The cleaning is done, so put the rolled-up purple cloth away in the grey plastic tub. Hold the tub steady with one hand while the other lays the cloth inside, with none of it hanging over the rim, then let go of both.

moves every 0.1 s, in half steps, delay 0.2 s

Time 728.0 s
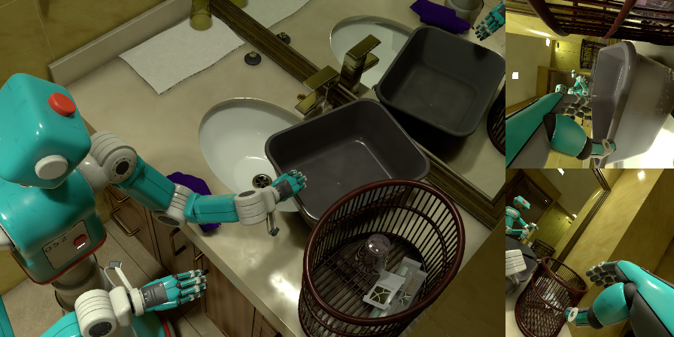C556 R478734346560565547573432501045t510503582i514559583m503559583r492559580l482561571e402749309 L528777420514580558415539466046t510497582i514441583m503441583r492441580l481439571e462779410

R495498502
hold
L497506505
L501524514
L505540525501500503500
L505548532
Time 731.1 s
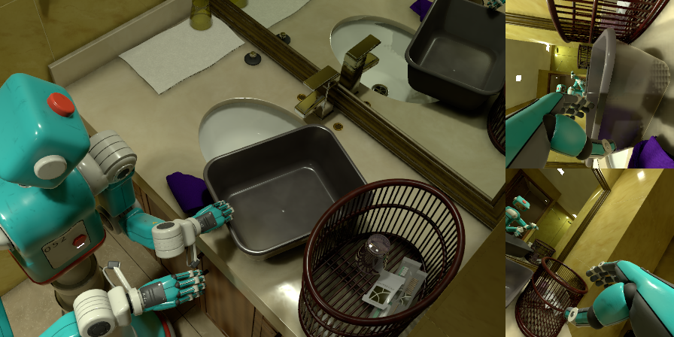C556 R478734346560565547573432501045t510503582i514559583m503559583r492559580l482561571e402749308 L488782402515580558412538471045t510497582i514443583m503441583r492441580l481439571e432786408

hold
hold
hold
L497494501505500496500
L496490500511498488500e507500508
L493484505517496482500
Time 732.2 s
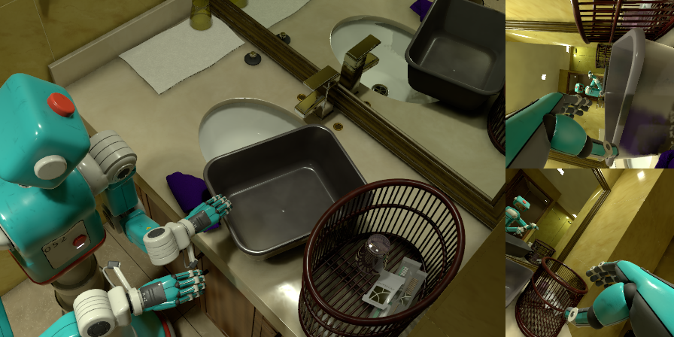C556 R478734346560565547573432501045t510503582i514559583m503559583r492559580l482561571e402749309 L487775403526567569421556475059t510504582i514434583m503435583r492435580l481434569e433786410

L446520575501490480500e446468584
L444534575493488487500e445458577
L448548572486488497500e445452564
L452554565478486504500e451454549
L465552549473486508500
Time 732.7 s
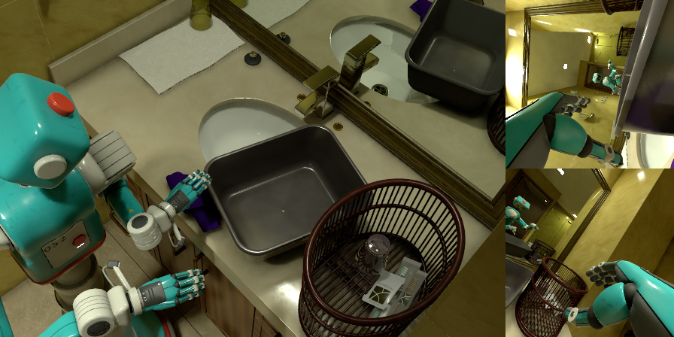C556 R478734346560565547573432501045t510503582i514559583m503559583r492559580l482561571e402749308 L475778420531557576436572472063t510508581i513431582m503430583r492430580l481432568e420779430

L478544533474488511500
L488530518478492511500
L495518509484496509500
hold
hold
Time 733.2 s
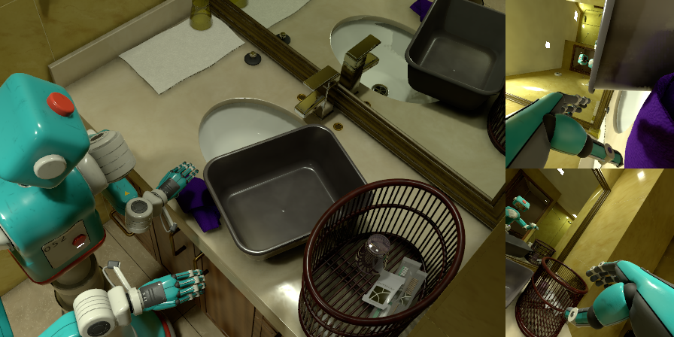C556 R478734346560565547573432501045t510503582i514559583m503559583r492559580l482561571e402749308 L467790432519573565436559452063t510508581i513431582m503430583r492430580l481432568e411771438

hold
hold
hold
L496500503
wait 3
L499520506497498505500
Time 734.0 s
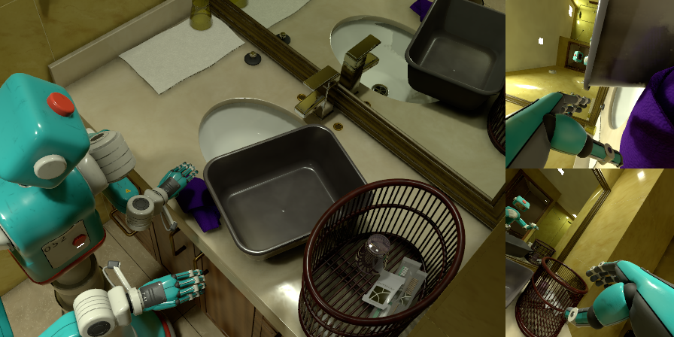C556 R478734346560565547573432501045t510503582i514559583m503559583r492559580l482561571e402749308 L466791432517576563435556449063t510508581i513431582m503430583r492430580l481432568e411770439

L501544512496496512500
L501558514496496516500
L500562513493496517500
L500554513495496513500e513508498
L499540511497498510500
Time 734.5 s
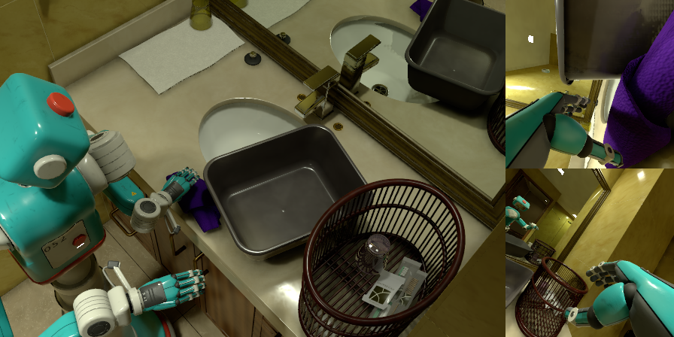C556 R478734346560565547573432501045t510503582i514559583m503559583r492559580l482561571e402749308 L467801434508579561431549446063t510508581i513431582m503430583r492430580l481432568e411771438

L499522506
hold
hold
Lt500493501i500503501m500505500r500505500l500504502
Li500504501
Lt500494500m500505500r500504500l500504502
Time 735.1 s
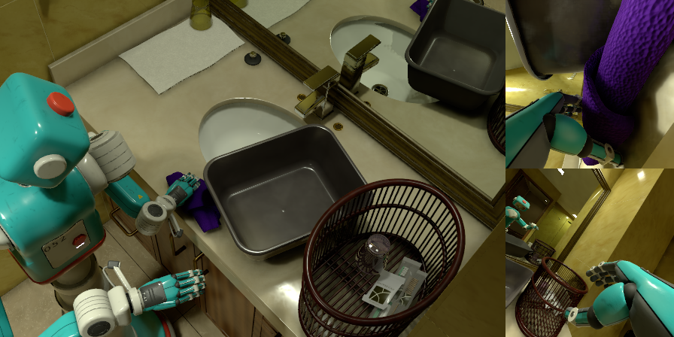C556 R478734346560565547573432501045t510503582i514559583m503559583r492559580l482561571e402749309 L467808436503580560429544444063t510508581i513431582m503430583r492430580l481432568e413772437

Lt500495500i500503500m500505500r500504500l500505502
Lt500495500i500503499m500505500r500505500l500505502
Lt500494500i500503499m500505500l500505501
Lt500495500i500504500m500505500r500505500l500505500
Lt500495500i500506500m500505500r500505500l500504500
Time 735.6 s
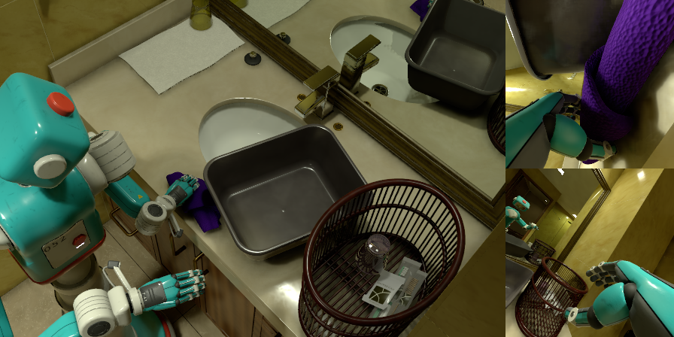C556 R478734346560565547573432501045t510503582i514559583m503559583r492559580l482561571e402749308 L467808436503580560429544444051t510499582i513437583m503438583r492437580l482440572e413772437

Lt500495500m500505500r500505500l500504500
Lt500495500i500505500m500505500r500505500l500505500
Lt500496500i500505500m500505500r500505500
Lt500496500i501505500m500505500r500505500l500504500
Lt500496500i501505500m500505500r500505500l500505500
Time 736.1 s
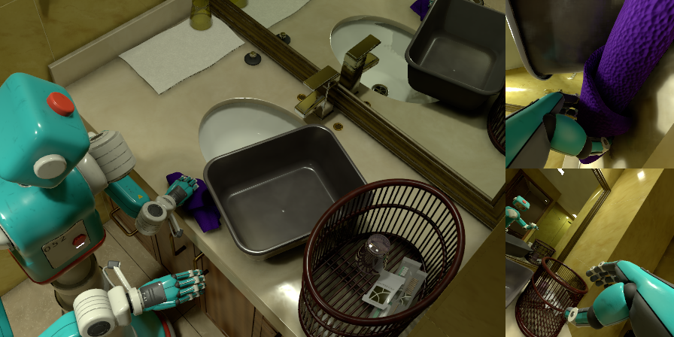C556 R478734346560565547573432501045t510503582i514559583m503559583r492559580l482561571e402749308 L467808436503580560429544444037t510491582i513444583m503446583r492445580l482448572e413772437

Lt500496500i500505500m500505500r500505500l500505500
Lt500496500i500505500m500505500r500505500l500505500
Lt500495500i500505500m500505500r500505500l500505500
Lt500495500i500505500m500505500r500505500l500505500
Lt500495500i500506500m500506500r500505500l500506500
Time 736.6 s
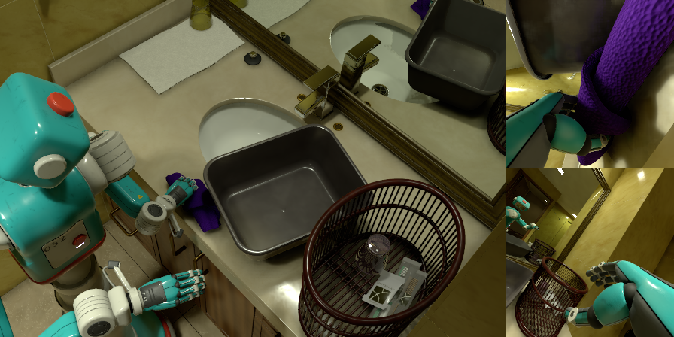C556 R478734346560565547573432501045t510503582i514559583m503559583r492559580l482561571e402749308 L467808436503580560429544444026t510487582i514449583m503454583r492453580l482456572e413772437

Lt500494500i500507500m500506500r500506500l500506500
Lt500493499i500507499m500507499r500506500l501506500
Lt500492499i500509499m500508499r500506500l501506500
Lt500496499m500508499r500506500l501505500
Li500508499m500508498r500506500
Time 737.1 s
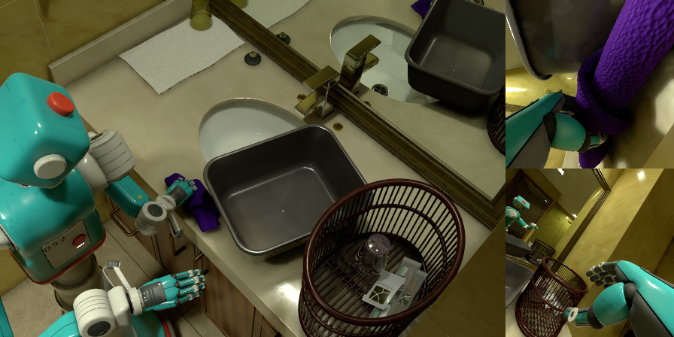C556 R478734346560565547573432501045t510503582i514559583m503559583r492559580l482561571e402749309 L467808436503580560429544444018t510485583i514454584m503459584r492461581l481464572e413772437

Li500509499m500509498r500506499
Li500509499m500509498r500505499
Lt500495499l500501500
Lt501487498i499508498m501505497
Lt501481496i499510496m502506496
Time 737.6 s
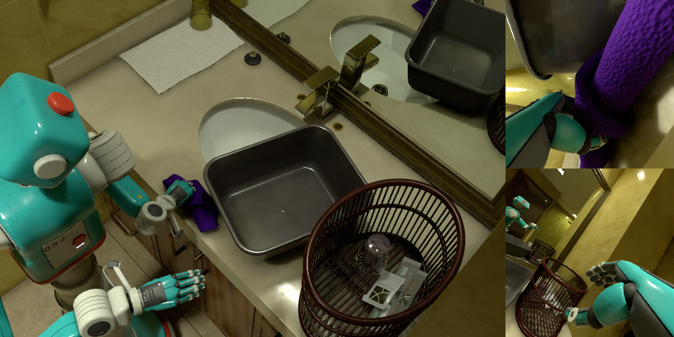C556 R478734346560565547573432501045t510503582i514559583m503559583r492559580l482561571e402749309 L467808436503580560429544444015t510488583i515459584m502465585r491470580l482469572e413772437

R498502504 L496496503t502477494i499512495m502507496
R504514514 L492480511
R511528526500498500500 L486460526501498503500
R517538536499496502500 L476454549505488507500
R522544539497496501500 L469458570509476514500
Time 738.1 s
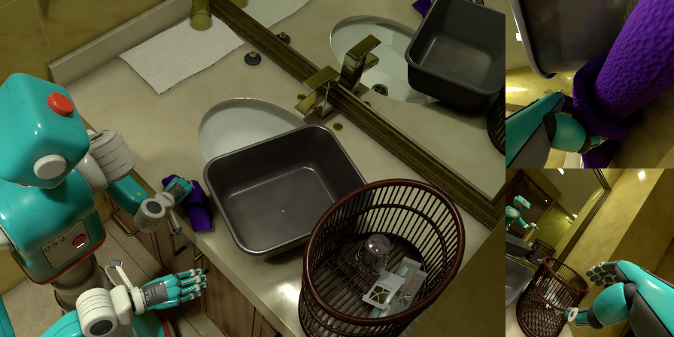C556 R479736348560565547573432501045t510503582i514559583m503559583r492559580l482561571e402750309 L466805437502580560429543444012t510485583i515461583m504465585r491471581l482470572e412771438

R523544537496496500500 L468464581511470517500e490470522
R521542536496496500500 L471468584513468518500e497474523
R521544541494496499500 L480466589513468518500e504478522
R520548547492494498500e523512526 L491460593511470517500e508488515
R519554558490492497500e523514528 L513448586508476511500e516504508
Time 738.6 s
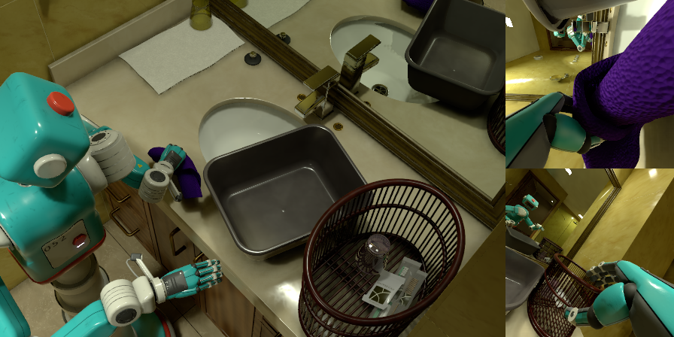C556 R485748357557567548574433506045t510503582i514559583m503559583r492559580l482561571e408756315 L458795457477573564438540432012t510485583i515462583m504465585r491471581l482470572e408763444

R516560563488492498500 L534436573502486505500e528520503
R512556563488492498500 L555426550495500497500e543518509
R506550560486492497500 L568420525490512490500e554506522
R501544553487492495500 L574422506488522484500e560508519
R499540545487492495500 L574424497485528481500e562508515
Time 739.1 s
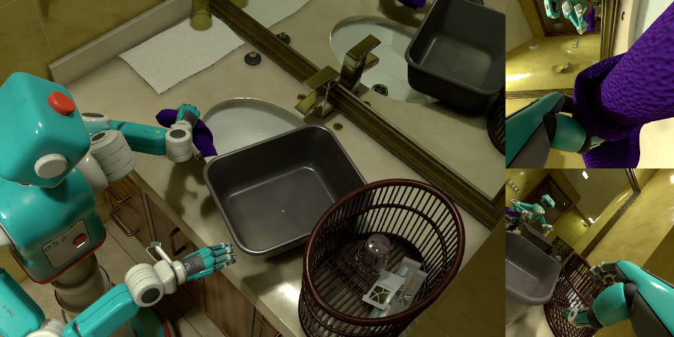C556 R490763373555570544572432517045t510503582i514559583m503559583r492559580l482561571e414762325 L467780475466571561444537426012t509485583i515462583m504466585r491470581l482470572e414764447

R500534538488492496500e514500521 L570428492484530480500e559498518
R499530536488492496500e517494516 L566434492484530483500
R500530530487492495500e514496516 L556438496484530483500
R501528523487494495500e513498518 L549442501484528483500
R502524517488494496500e510496515 L533452506488522484500
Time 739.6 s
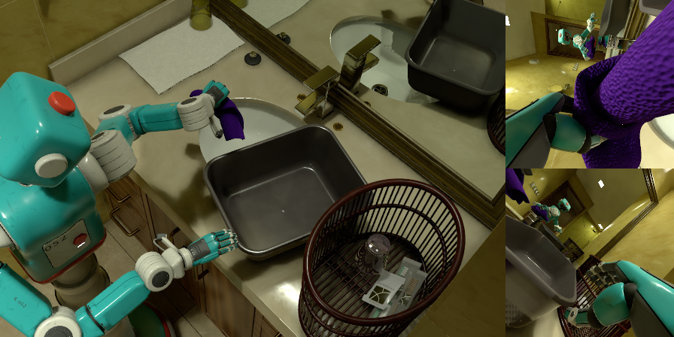C556 R491773384555573540567433531045t510503582i514559583m503559583r492559580l482561571e417764332 L487761474493583555432537436011t510485583i515462583m504466585r491471581l482470572e429764452

R502516510490496497500 L520466509492516489500
R500508504494498499500 L508482506497510494500
hold
hold
hold
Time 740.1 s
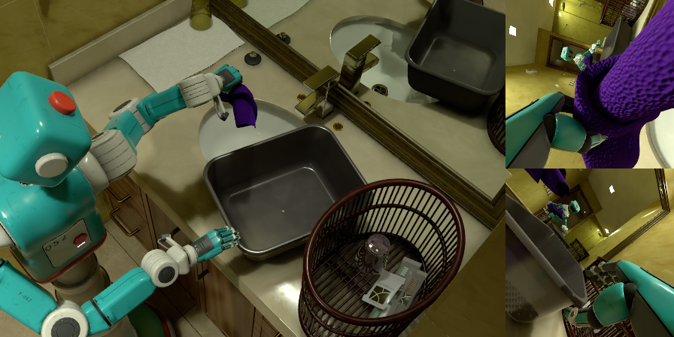C556 R492778387555575536564434539045t510503582i514559583m503559583r492559580l482561571e419764335 L495752475509587548426539445011t511485583i515462583m504466585r491471581l482470572e436761454

hold
hold
L496500500
hold
hold
L496498500
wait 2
R506512506
R517526511500498500500
R521532516499498502500
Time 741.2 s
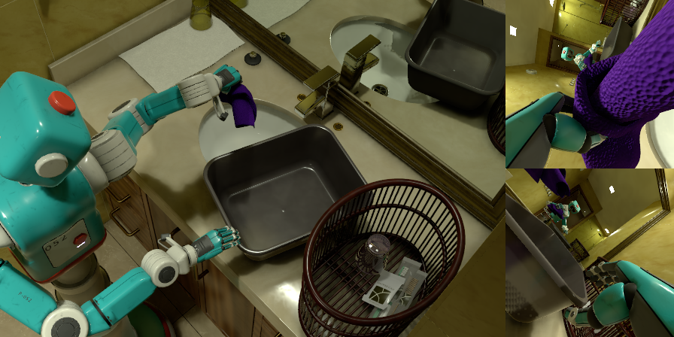C556 R493778387555575536564434539045t510503582i514559583m503559583r492559580l482561571e419764335 L494753475509587548426539444011t511485583i515462583m504466585r491471581l482470572e436761454

R521532516499498502500
R518528514499498502500
R512522511
R506510506
R499502502
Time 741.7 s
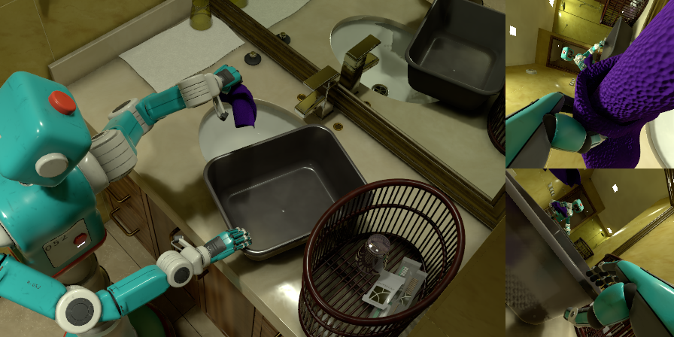C556 R498787391553576536565435540045t510503582i514559583m503559583r492559580l482561571e424762342 L494753475509587548426539444011t511485583i515462583m504466585r491471581l482470572e436761454

hold
Rt500505500i500495500m500495500r500495500l500496501
Rl500495501
Rt500505500i500495500m500495500r500495500l500495500
Rt500504500i500495500m500495500r500495500l500496500
Rt500504500i500495500m500495500r500495500l500496500
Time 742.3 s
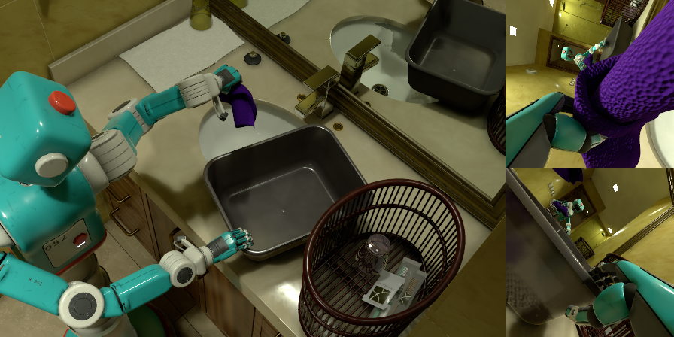C556 R499788391554576536565435540038t510507582i514555583m503555583r492556580l482557572e425762344 L494753475509587548426539444011t511485583i515462583m504466585r491471581l482470572e436761454

Rt500504500i500495500m500495500r500495500l500496500
Rt500504500i500495500m500495500r500495500l500501500
Rt500504500i500495500m500495500r500495500
Rt500504500i500495500m500495500r500495500
Rt500504500i500495500m500495500r500495500
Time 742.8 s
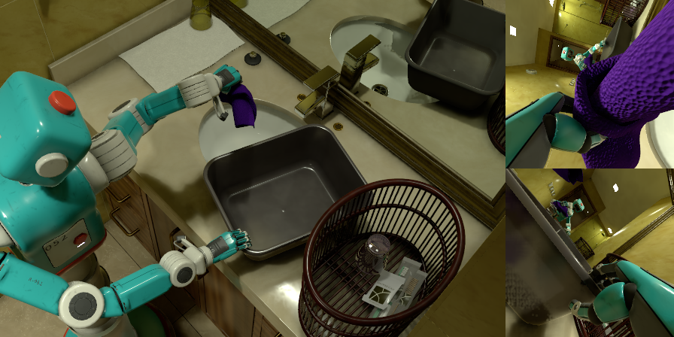C556 R499788391553576536565435540025t510513582i514547583m503548583r492548580l482553572e425762344 L494753475509587548426539444011t511485583i515462583m504466585r491471581l482470572e436761454

Rt500505500i500495500m500495500r500495500
Rt500505500i500495500m500495500r500498500
Rt500504500i500495500m500495500r500500499
Rt500505500i500498500m500499500
Rt500505500i500500499
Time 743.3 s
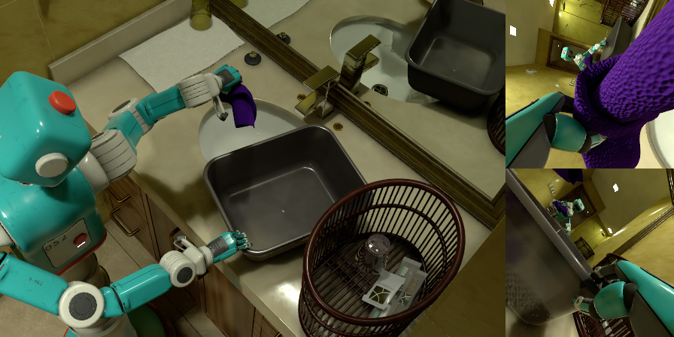C556 R499788391554576536565435540011t510519582i514540583m503540583r492543581l482554572e425762344 L494753475509587548426539444011t511485583i515462583m504466585r491471581l482470572e436761454

Rt500505500m500501499
Rt500505500i500501500
Rt500505500r500501501
Rt500505498i500498500m500498500
Rt501510495i500495498m500496499r500499500
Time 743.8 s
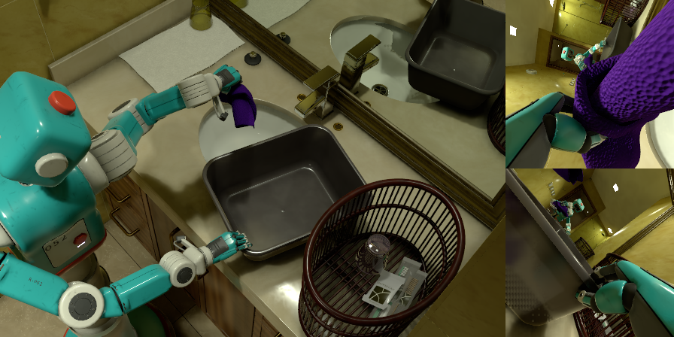C556 R499788391553576536565435540004t510525583i514539582m503540583r492543580l482554572e425762344 L494753475509587548426539444011t511485583i515462583m504466585r491471581l482470572e436761454

Rt502513493i500493497m500494498r500497499 L499500497
L510508485499504502500
L524514468500508504500
Rt501512495 L541510445502516508500
L554500429503520511500
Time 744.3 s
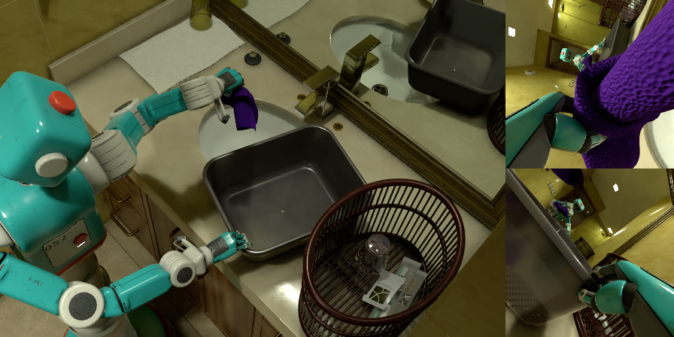C556 R499788391553576536565435540000t510528581i514537582m502539583r492542580l482554572e425762344 L496754473509587548425538446011t511485583i515462583m504466585r491471580l482470572e436761454

L562490422502522510500t500480494
L563486420502522510500
L563492420502522510500e576460493
L562504422500520509500e570460488
L558524426496518507500e556468485
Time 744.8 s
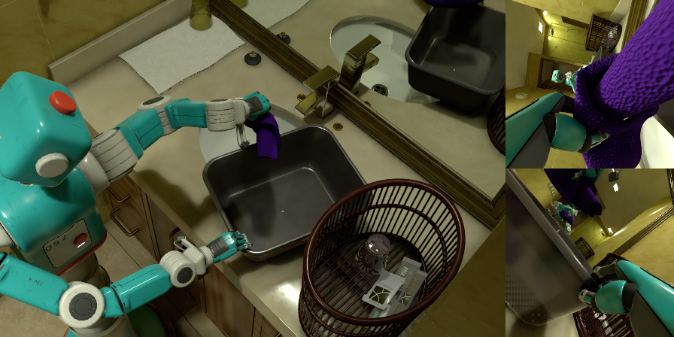C556 R499788391553576536565435540000t510528581i514537582m502539583r492542580l482554572e425762344 L512753453510587548413531461011t512485583i515462583m504466585r491471580l482470572e452757454

Rt502512495m500494497 L554546433495516504500
L541568449497514501500
L529586463496510498500
L518596475495506497500
L510600485e506508492
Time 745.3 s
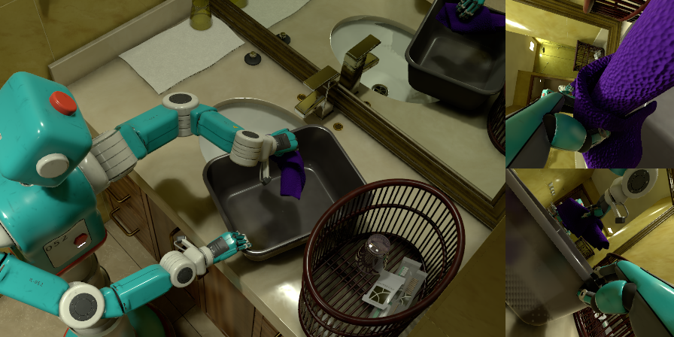C556 R499788391553576536565435540000t510528581i514537582m502538583r492542580l482554572e425762344 L526765436512588545407526474011t513484583i515462583m504466585r491471580l482470572e465750450

L504602493496502498500e509506491
L502602496
L498596499
L496588500
L496568500
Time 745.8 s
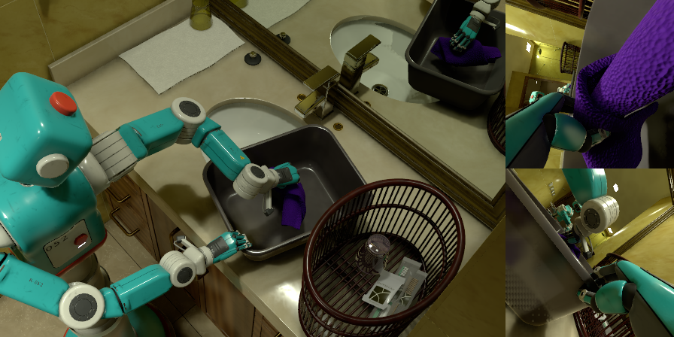C556 R499788391553576536565435540000t510528581i514537582m502538583r492542580l482554572e425762344 L530793433515589543407527475011t513484583i515462583m504466585r491471580l482470572e466753448

L496548498
L496524500
L496506500500502500500
hold
hold
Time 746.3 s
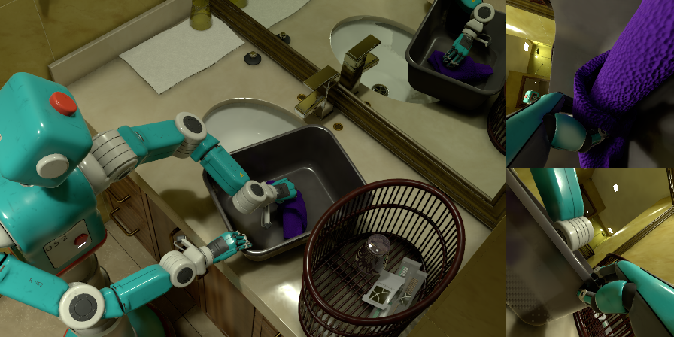C556 R499788391553576536565435540000t510528581i514537582m502538583r492542580l482554572e425762344 L530807433515589542407527475011t513484583i515462583m504466585r491471580l482470572e466760443

hold
Ll499498500
Rt502511496i499496499m501493497 Lt498490498i499501500m498498499r498491503l496491502
Lt497509501i500482502m498479501r498474504l495477501
Lt497522499i500471499m499469499r499465501l498468497
Lt498524497i500473496m500474498r500472498l502472494
Lt500516497i499485496m500483497r502486497
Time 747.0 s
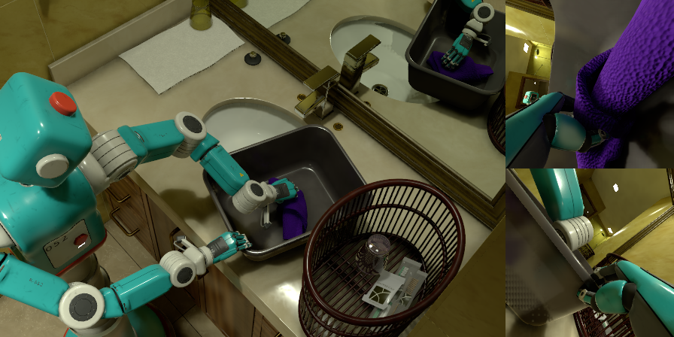C556 R499788391553576536565435540001t510527582i514537582m502538583r492542580l482554572e425762344 L529807433515589542407527476027t511489584i514450585m503453586r489454584l478456575e466760443

Lt500506498i500495498r502492497
Lt500501500l501495497
L497494501r501497499
L496474503i500498499
L496450503
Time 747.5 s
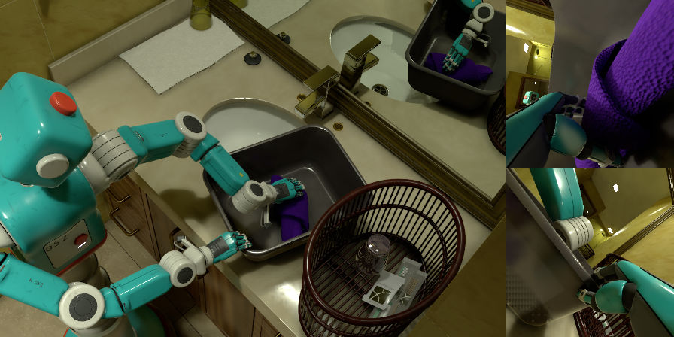C556 R499788391553576536565435540001t510527582i513537582m502538583r492542580l482554572e425762344 L529807433515589542407527476063t510508581i514432583m503430583r491430580l482434569e466760443

L496428503
Rt502509497i500497499m501495497 L496414500
Rt501503499i500499500m500498499 L487410486499496502500
Rt500499500i500501500m500501500r500501500l500501500 L478416470497494505500
Rt500497500i500503500m500503500r500504500l500503500 L466428445495490509500e529472488
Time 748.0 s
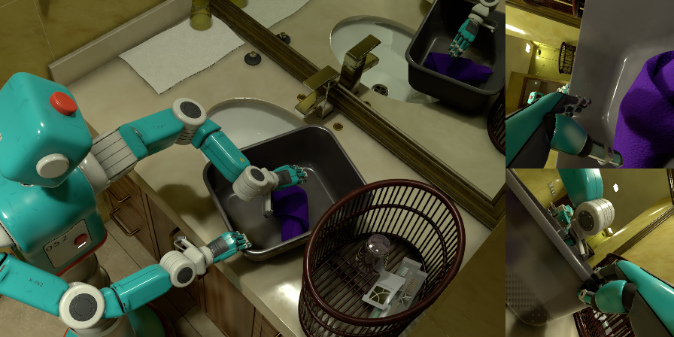C556 R499788391553576536565435541001t510527582i514537582m503538583r492542580l482554572e425762344 L529791433515589542407527475063t510508581i514433583m503430583r492430580l482433569e466753448

Rt500495500i500505500m500505500r500506500l500505500 L456440429494486511500e546456477
Rt500484500i500513501m500512500r500512500l500510497 L455456431497486510500e549450472
Rt500487500i500510500m500510500r500507500l500506498 L461466441498490508500e546438470
Rr500502500l500501500 L466468453497492505500e545390467
Ri500502500l500495502 L469470461498492504500e536380463
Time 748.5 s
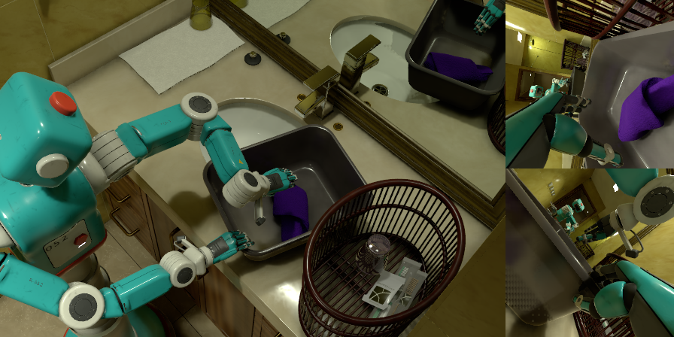C556 R499788391553576536565435540021t510516582i514547583m502548583r492551580l482563571e425762344 L520775417503592540408518465063t510508581i514433583m503430583r492430580l482433569e474744444

Rt500497500i500503500m500502500r500501500l500495502 L469474465498492504500e524412456
Rt500491500i500509500m500509500r500509500l500502499 L477484472498496504500
Rl500502499
Ri500506500
hold
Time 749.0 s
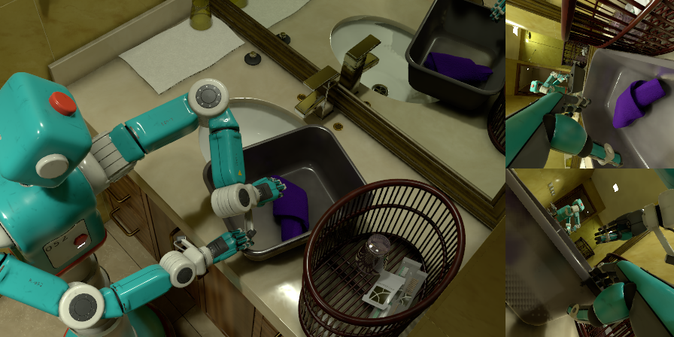C556 R499788391554576536565435540040t510506582i514556583m502556583r492557580l482561571e425762344 L514769408498592539410515460063t510508581i514433583m503430583r492430580l482433569e482722435

hold
hold
R487486491
R478470477
R478464452
R485464426t500496500i500503500m500503500r500503500l499504498
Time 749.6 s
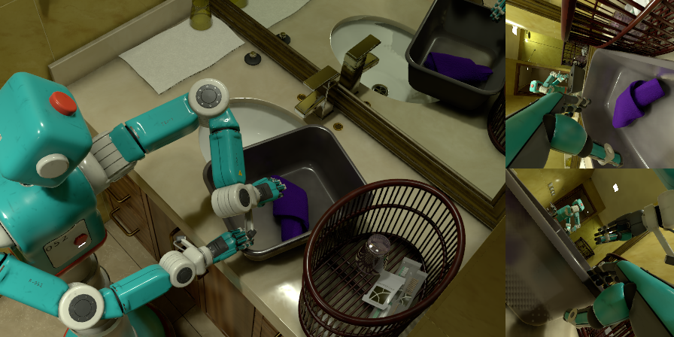C556 R499787391553576536565435540047t510502582i514560583m502560583r492560580l482560572e424762343 L514769408498592539409515460063t510508581i514433583m503430583r492430580l482433569e482722435

R494472413t500490499i500509499m500510500r500508500l499509496
R504480412i500509499
R506484426r500506500
R501486444
R496492469
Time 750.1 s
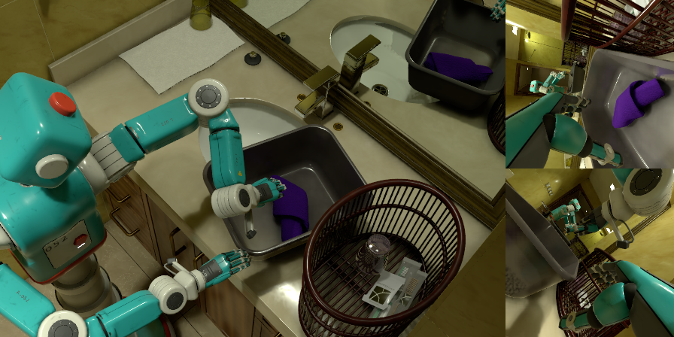C556 R497779372553576536565435540063t510494582i514568582m502568583r492567580l482566569e421753327 L514769408498592539409515460063t510508581i514433583m503430583r492430580l482433569e482722435

hold
R496498500
hold
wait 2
L496496503
R495500502
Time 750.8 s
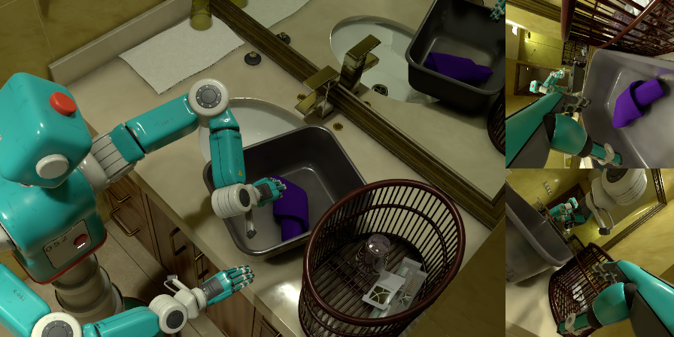C556 R498778364553576536565435540063t510493581i514570582m502570583r492570580l481568568e421748323 L514769408498592539409515460063t510508581i514433583m503430583r492430580l482433569e482722435

hold
R495498502
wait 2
L472508497504500502500
L449520489509498505500
L427524475513502505500e521460436
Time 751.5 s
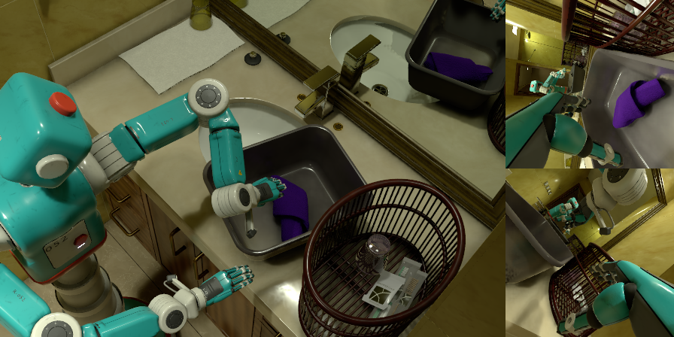C556 R497778364553576536565435540063t510493581i514570582m502570583r492570580l481568568e421748323 L514769408498592539409515460063t510508581i514433583m503430583r492430580l482433569e482722436

L415524468517506502500e523450406
L426528476516508500500e520466404
L449536493513510498500e515490422
L474544515507506499500e511512458
L489548528
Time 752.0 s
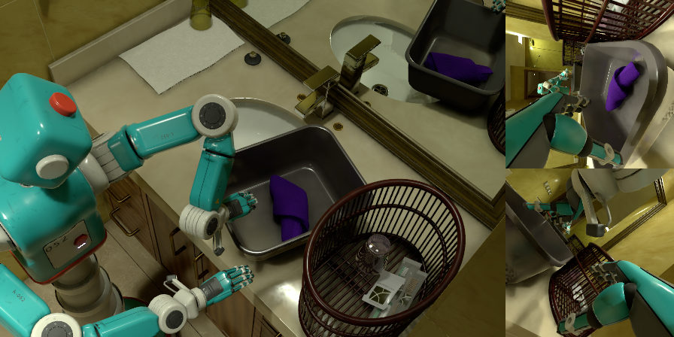C556 R497778364554576536565435540063t510493581i514570582m502570583r492570580l481568568e421748323 L497776403498587550408518465063t510508581i514433583m503430583r492430580l482433569e486714419

L500540530500500500500
L507526524
L520512522
L532502521
L544498528
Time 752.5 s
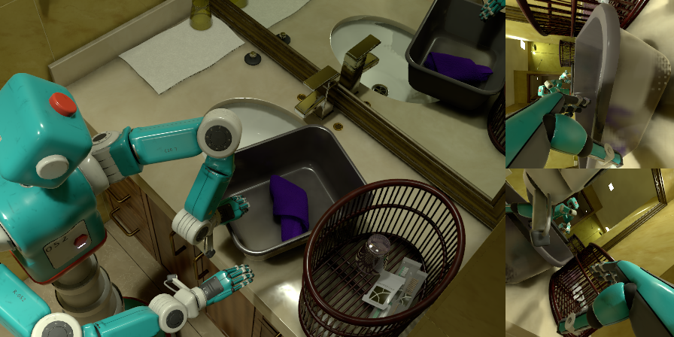C556 R497778365553576536565435540063t510493581i514570582m502570583r492570580l481568568e421748323 L495786409500585552407519468063t510508581i514433583m503430583r492430580l482433569e488719415

L554498535
L557498537
L557498537t500498501
L557498537
L557496537
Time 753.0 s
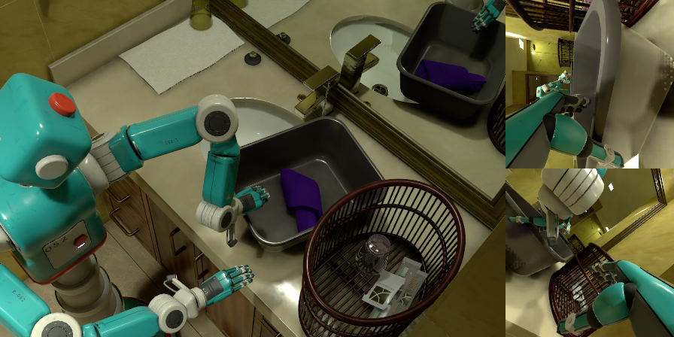C556 R497778364553576536565435540063t510493581i514570582m502570583r492570580l481568568e421748323 L508787416500585552407519468063t510509581i514433583m503430583r492430580l482433569e486718424

L557498537t500498501
L555498536
L550498534t500498501
L541496529
L528494520
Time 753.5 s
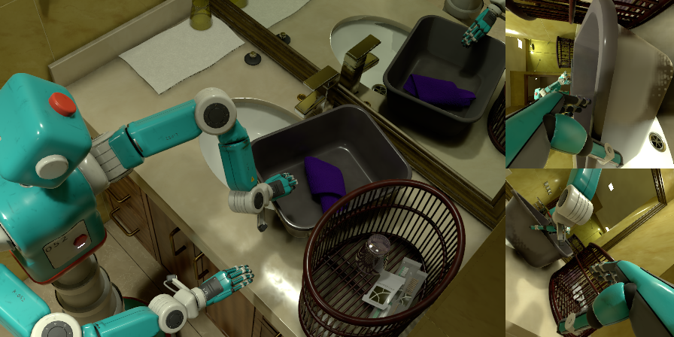C556 R497778364553576536565435540063t510493581i514570582m502570583r492570580l481568568e421748323 L524787426499585552407519468063t510508581i514433583m503430583r492430580l482433568e484719429

L516490508
L497476489
L482458470
L476432460t500501500
L477416458e488450489
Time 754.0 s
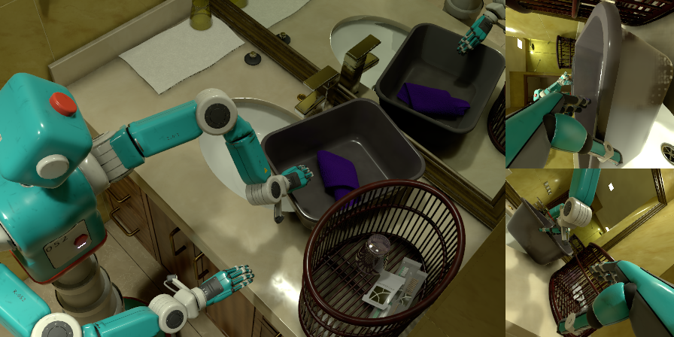C556 R497778364553576536565435540063t510493581i514570582m502570583r492570580l481568568e421748323 L531785429500585552407519469063t510507582i514433583m503430583r492430580l482432568e484720429

L479424466e486452488
L485442478
L490468490
L495488497
hold
